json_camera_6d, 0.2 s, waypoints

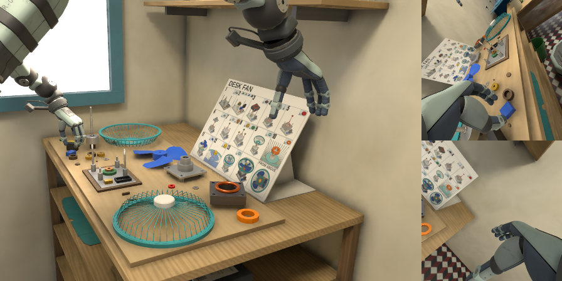R 152 -53 720, -4 95 30, 86 -12 50, 81, tips 13 -10 103, 18 89 104, 3 90 105, -11 90 102. L -460 9 1314, -4 96 29, -95 -13 30, 30, tips 12 -18 104, 20 -61 106, 5 -61 105, -9 -33 56. Base. Camera 469, 4 -95 -30
{"right": {"position": [0.152, -0.053, 0.720], "rotation": [-0.516, -0.273, 0.812, 0.856, -0.120, 0.503], "gripper": 0.081, "thumb": [0.013, -0.010, 0.103], "index": [0.018, 0.089, 0.104], "middle": [0.003, 0.090, 0.105], "ring": [-0.011, 0.090, 0.102]}, "left": {"position": [-0.460, 0.009, 1.314], "rotation": [-0.321, 0.263, -0.910, -0.946, -0.128, 0.297], "gripper": 0.030, "thumb": [0.012, -0.018, 0.104], "index": [0.020, -0.061, 0.106], "middle": [0.005, -0.061, 0.105], "ring": [-0.009, -0.033, 0.056]}, "base": [0.000, 0.000, 0.000]}

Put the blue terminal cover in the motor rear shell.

{"right": {"position": [0.152, -0.053, 0.720], "rotation": [-0.516, -0.274, 0.812, 0.856, -0.121, 0.503], "gripper": 0.081, "thumb": [0.013, -0.010, 0.103], "index": [0.018, 0.089, 0.104], "middle": [0.003, 0.090, 0.105], "ring": [-0.011, 0.090, 0.102]}, "left": {"position": [-0.461, 0.023, 1.318], "rotation": [-0.316, 0.260, -0.912, -0.948, -0.127, 0.293], "gripper": 0.030, "thumb": [0.013, -0.018, 0.104], "index": [0.020, -0.060, 0.106], "middle": [0.005, -0.060, 0.105], "ring": [-0.009, -0.034, 0.055]}, "base": [0.000, 0.000, 0.000]}
